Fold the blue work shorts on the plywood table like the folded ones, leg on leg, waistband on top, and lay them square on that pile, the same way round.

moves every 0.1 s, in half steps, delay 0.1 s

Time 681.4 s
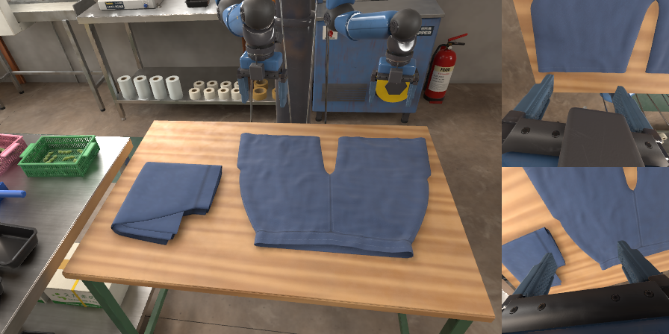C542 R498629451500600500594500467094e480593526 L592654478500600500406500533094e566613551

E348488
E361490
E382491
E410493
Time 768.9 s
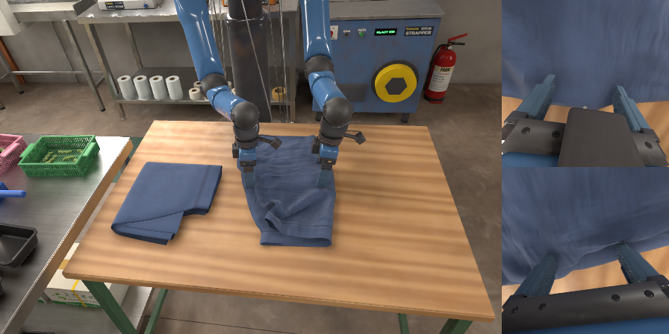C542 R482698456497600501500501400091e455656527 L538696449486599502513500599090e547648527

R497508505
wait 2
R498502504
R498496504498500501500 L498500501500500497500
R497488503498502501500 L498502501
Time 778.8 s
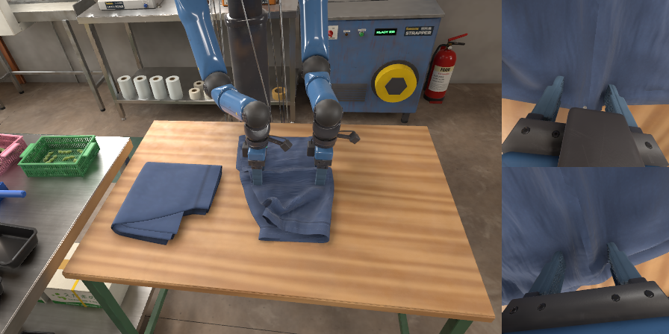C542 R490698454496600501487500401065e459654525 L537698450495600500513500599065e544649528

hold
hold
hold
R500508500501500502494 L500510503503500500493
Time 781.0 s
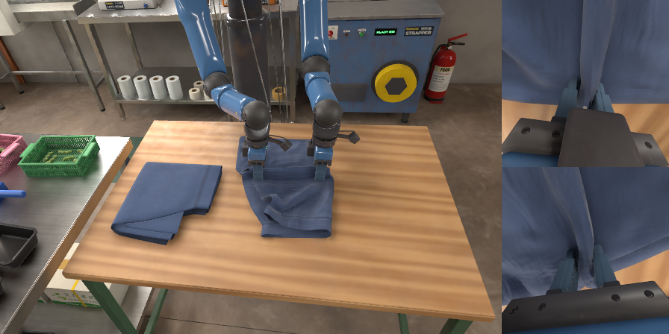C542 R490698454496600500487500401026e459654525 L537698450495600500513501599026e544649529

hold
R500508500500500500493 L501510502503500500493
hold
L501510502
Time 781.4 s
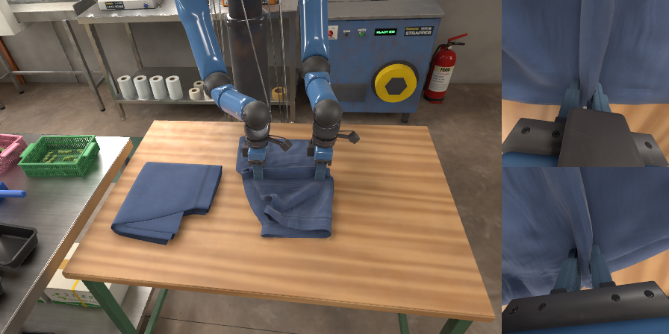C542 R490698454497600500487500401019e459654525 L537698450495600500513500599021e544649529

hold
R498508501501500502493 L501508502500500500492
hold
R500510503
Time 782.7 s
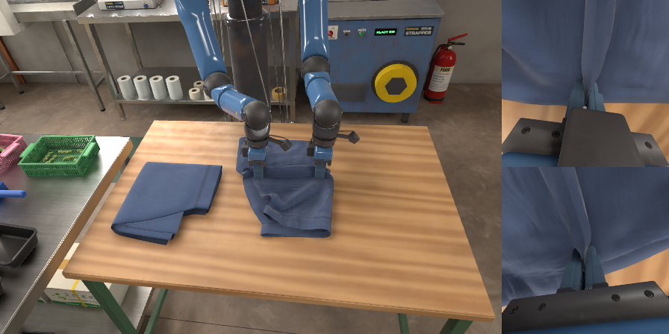C542 R490698454496600500487499401009e459654525 L537698450495600500513500599009e544649529

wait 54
R498500501500500503500 L503502503498500501500
R498492501495500504500 L503494500497500503500
R500484500491500505500 L503486500497500503500
R500478500490500506500 L501478502494500502500
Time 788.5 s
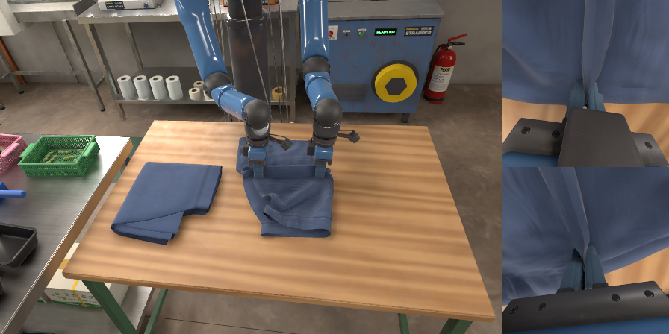C542 R490697454495600498487497401009e459655526 L537697450494600499513502599009e544650530

R500476500490500506500 L501474502494500502500
R500474500490500503500 L502474499494498502500
R499472498488500505500 L502474499493498504500
R497474497490500506500 L500474500494500505500
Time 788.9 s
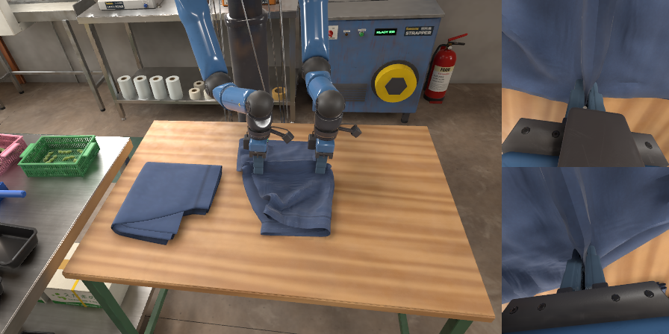C542 R490692454492599490487489401009e460656528 L537692450492600495512506599009e545650531

R499472496488498507500 L499470498494500505500
R500470497487498506500 L500468497493498504500
R499468498487500506500 L502468499493498504500
R497468497487500506500 L500468497493500504500
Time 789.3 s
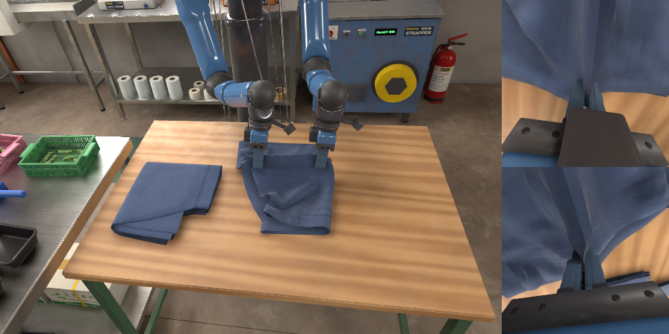C542 R490686453488597481489479403009e461656530 L537686449488599490511512599009e546651532

R498468494487498506500 L499466496491500505500
R499466493485498507500 L499464496491498505500
R499464493485498507500 L499464496491498505500
R498462491485498507500 L499462496491498505500
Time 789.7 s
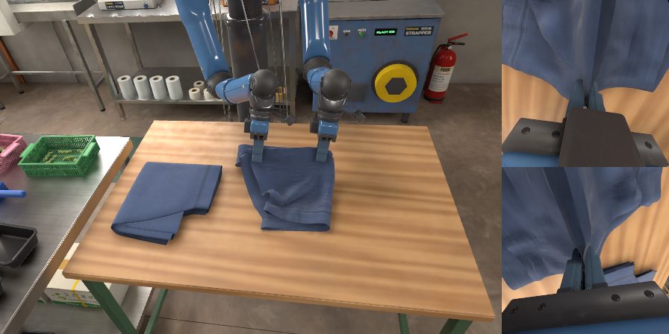C542 R490679452484594471491469405009e461657531 L537679449485598483510518598009e546651532

R498460488485496507500 L500462494491496505500
R497460487482496507500 L499460493491496505500
R494460484482496507500 L498458491490496506500
R496460483482494507500 L497458490490494506500
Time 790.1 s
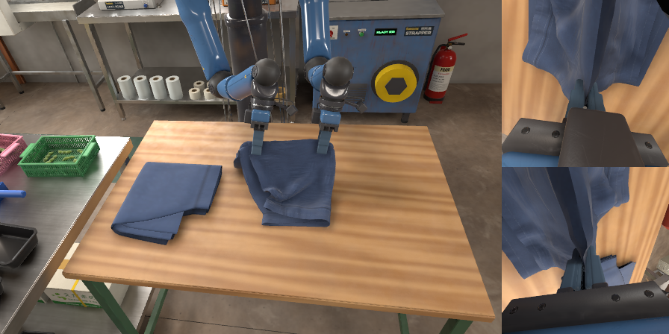C542 R489670449480589459495457410008e463657532 L537670447482596477507525597009e547651532

R496458480482494507500 L497458490490492506500
R496458477482492507500 L497458490491492505500
R494458474482492507500 L497456487490492503500
R494460471482492507500 L496458485490492503500
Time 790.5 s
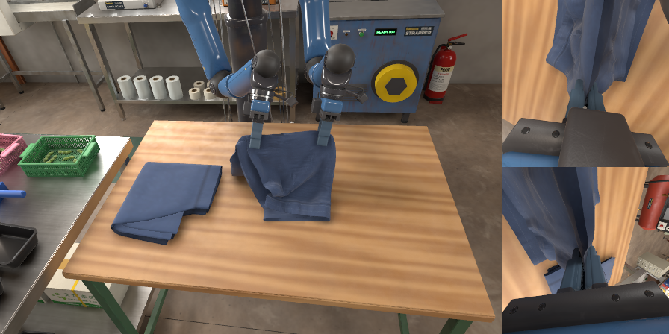C542 R489661445479582447502446416008e464656532 L536661445480593469501532595009e547650531

R493460467484492506500 L494458484491490505500
R492460465485490504500 L492458481491490505500
R492462462488490505500 L492460478493490504500
R492462460490490503500 L492462475493490504500
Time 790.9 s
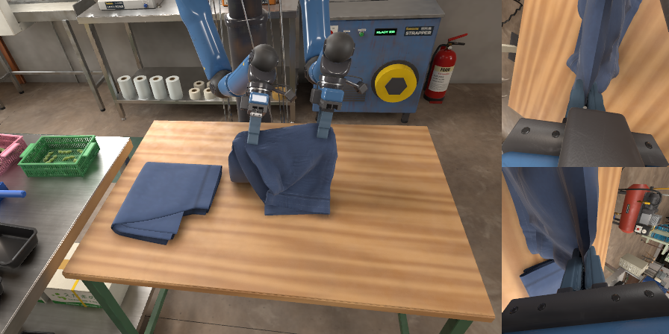C542 R488652438480574436510437423008e464655530 L535652441479590461494539592009e547648528

R490464457488490502500 L491462474493488501500
R491466452488488502500 L491464474493486501500
R490466448491486502500 L488466473494486502500
R489468447491484502500 L487468472494484502500
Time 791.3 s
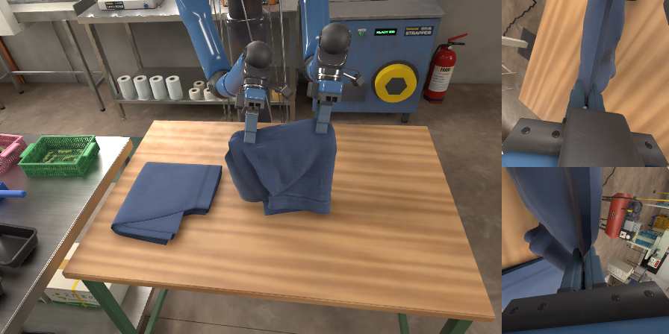C542 R486644428484569429517431430008e464653525 L533644435482587455485543589009e545644523

R489470444490484501500 L487470469494484502500
R491474442490484501500 L487472469496484501500
R492474441493482501500 L484472469494482500500
R489478441493482501500 L484474469494482500500
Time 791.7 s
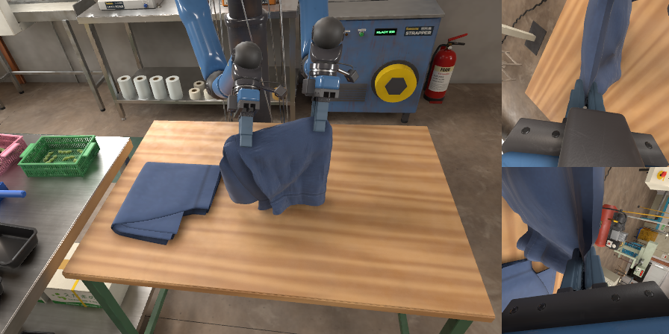C542 R484638416493564423526427437008e462650518 L530638428486586450474545585009e542640518

R489480441494484500500 L484478469496484501500
R489480441494484500500 L483480467497484500500
R491482442496484501500 L484482466497484500500
R491486442497486500500 L482484466497484500500
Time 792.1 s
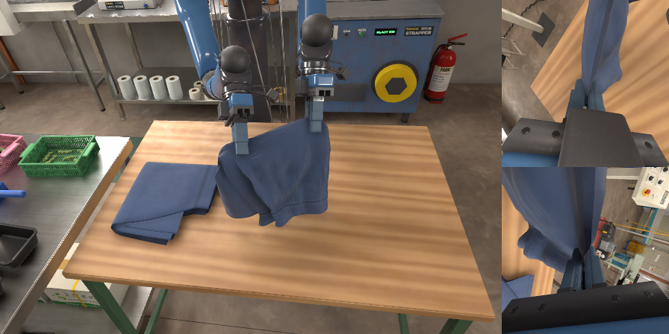C542 R482633403503561421533425443008e459645510 L526633421493584447464548580009e538635514

R489488444497486500500 L483486467497484500500
R489488447497486500500 L481488469498486501500
R490490448497486500500 L483490467498486501500
R490492448497486500500 L483490467497486500500
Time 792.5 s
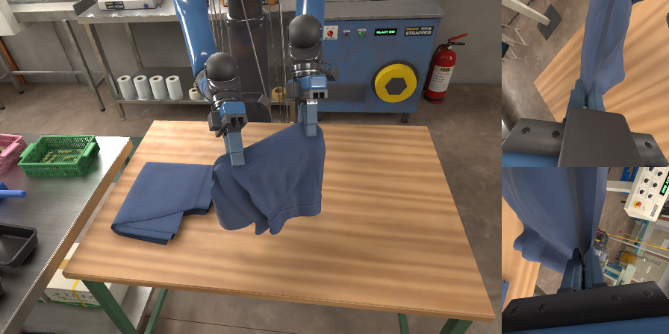C542 R480631390512560421539424449008e457638503 L522631413499584445455549575009e534628509

R492494450499488498500 L483492470497486500500
R490494451499488498500 L481494471497486500500
R493496454497488500500 L484496472500488500500
R491496455497488500500 L482496473500488500500
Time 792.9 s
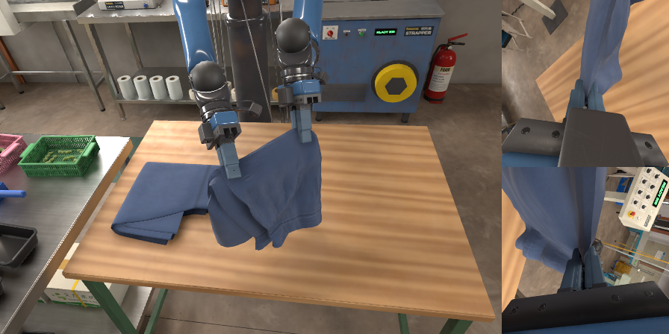C542 R479630379520559422544423453008e454631495 L518629406505583444448549569008e530622506

R492498457499488498500 L482496473497488500500
R491498458500490500500 L484496474497488500500
R493498461498490501500 L485496476500490500500
R495498463497490500500 L485498476500490500500
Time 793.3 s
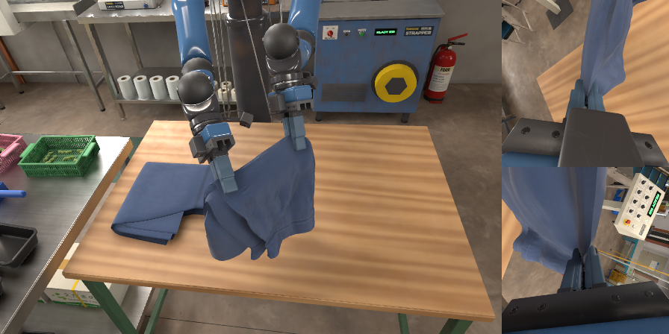C542 R477629369527558424548423458008e451622489 L514629400510583445442550564008e526614502

R493498464499492498500 L486498478500490500500
R493498467500492500500 L488498479500490500500
R496498470500492500500 L486498480498492501500
R495498473498494501500 L487498485497492500500
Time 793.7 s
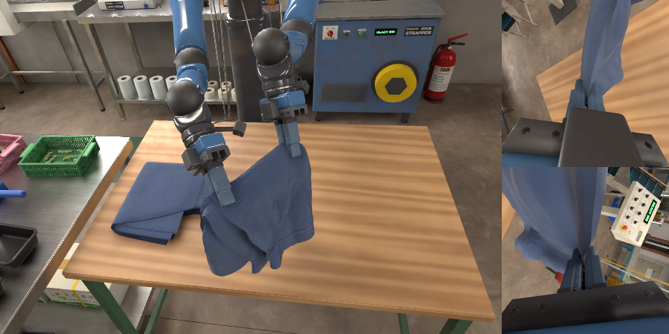C542 R476629361533558425550423462008e449612483 L511629394514583446437549560008e523604499

R496498485498496501500 L494498492
R497498497
hold
R500496500
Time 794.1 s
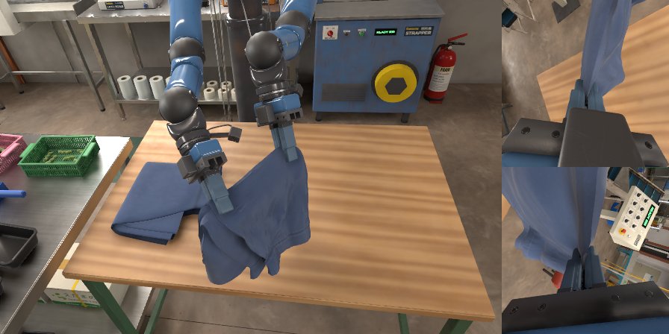C542 R475630358535558427552423464008e448604480 L509629391516583446436550558008e522599498

hold
hold
hold
hold
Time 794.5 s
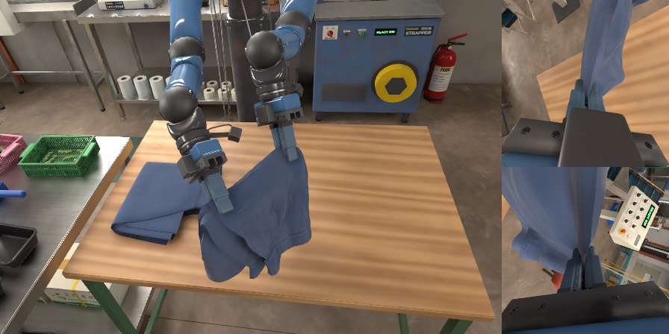C542 R476629358535558427552423464008e448604480 L509629392516583446436550558008e522599498

B499499501
B495494504
B490488507
L498496504500500500500 B485483511
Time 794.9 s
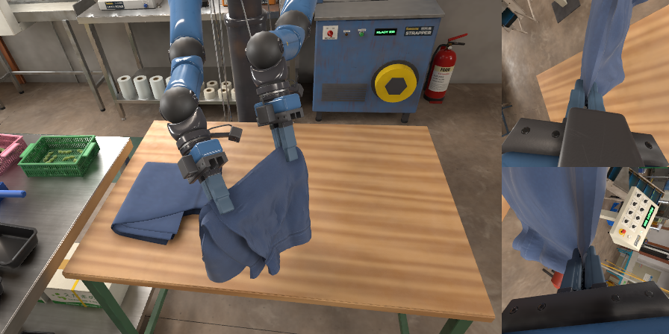C542 R476630358535558427552423464008e447604480 L509629392516583446435550557008e521599499

B480478514
B476473516
B473468519
B470465522
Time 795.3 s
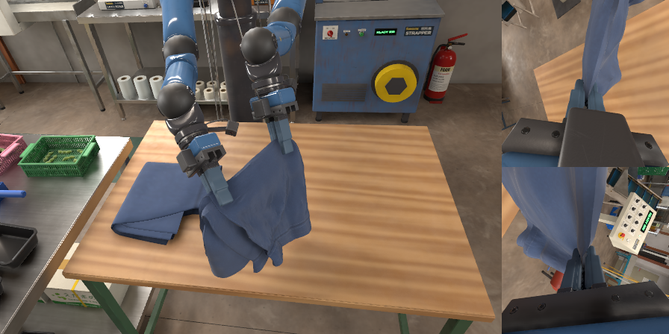C542 R475629364538558428554423466008e441604485 L507629400518583447433550555008e514599507

B468463524
B466461524
B465459525
B465458526
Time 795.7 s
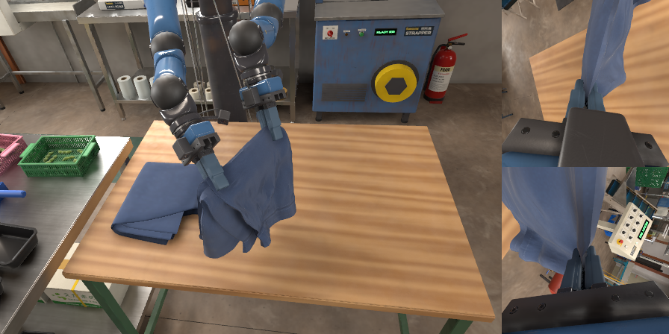C542 R473629375543558431556423470008e431604493 L502629412522583448429550550008e502599520

B465459526
B466460525
B468462524
B470465522
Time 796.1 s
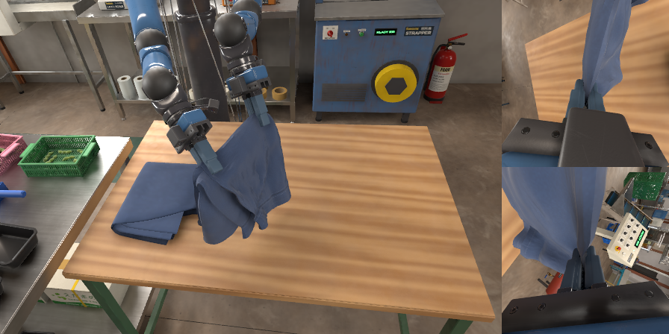C542 R469629387549558435558423474008e418604501 L495629426526583450426550544008e487599533

B472468520
B476472517
B480477515
B484482511
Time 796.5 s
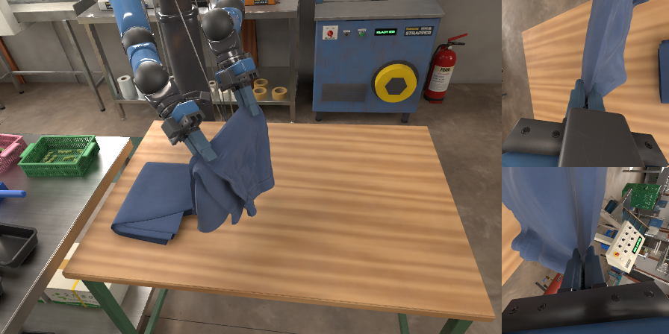C542 R466629396553558438559423478008e408604507 L489629437529583452423550539008e475599543

B489487508
B494493505
L503502503 B498497502
B498495503
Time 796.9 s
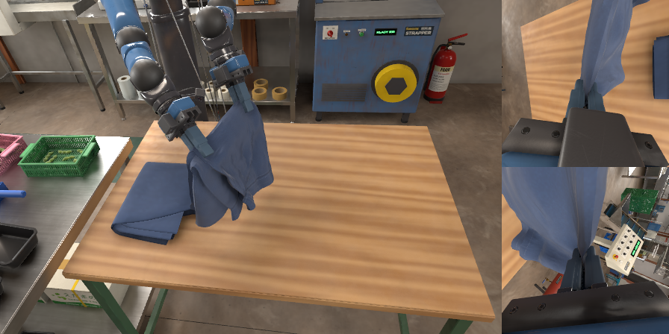C542 R464629399554558439560423480008e404604509 L486628441530583452422550537008e469599547

B496488507
B493480512
B490473515
B488466518
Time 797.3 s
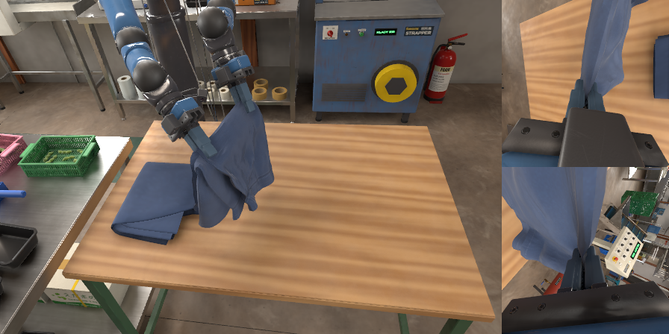C542 R466630400555558441561423481008e401604508 L487629442531583453421550536008e466599548

B487461521
B486457524
B485454527
B485451528
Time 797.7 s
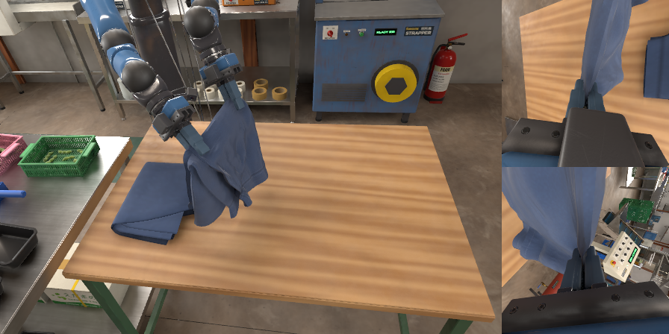C542 R461629401559558444562423485008e391604505 L480629445534583455419550531008e454599549

B484450529
B483449529
B483449529
B484450528
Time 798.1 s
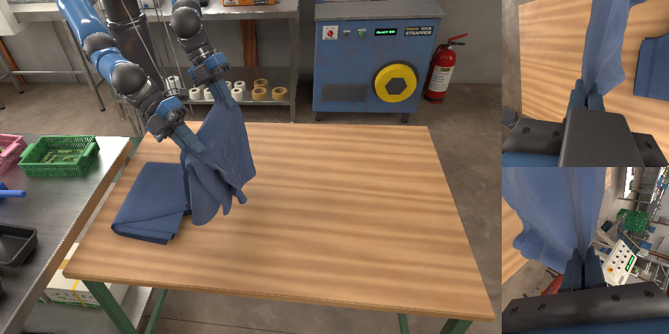C542 R459629403564558450563423490008e380604501 L473629449538583458417550523008e438599550

B485454527
B486457525
B488462522
B489467519
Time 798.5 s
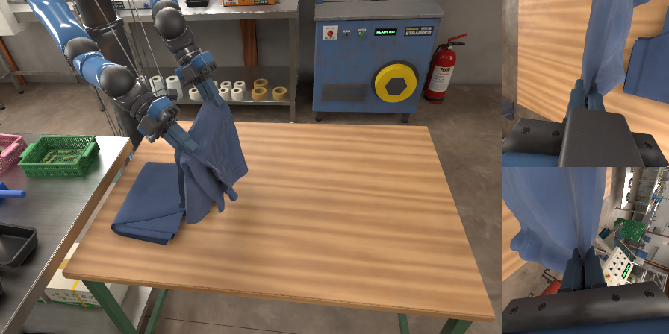C542 R455629405568558455563423496008e369604496 L466629451541583462415550516008e423599549

B491473516
B493479512
B495486508
hold
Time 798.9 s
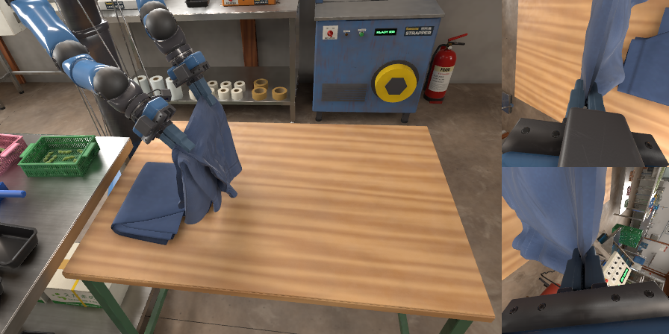C542 R453629405570558459563423499008e362604492 L462629452543583464414550512008e414599548

hold
hold
hold
hold
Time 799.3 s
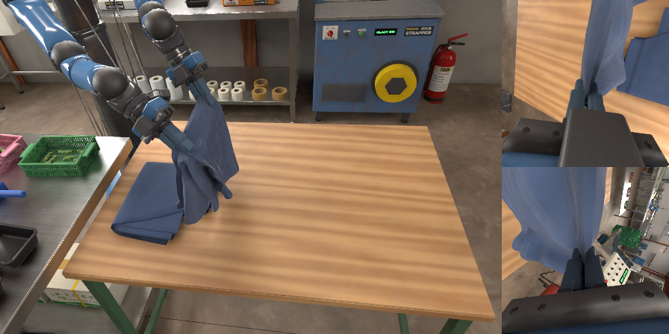C542 R454629406570558459563423499008e362604491 L462629453543583464414550512008e413599548

hold
hold
hold
hold
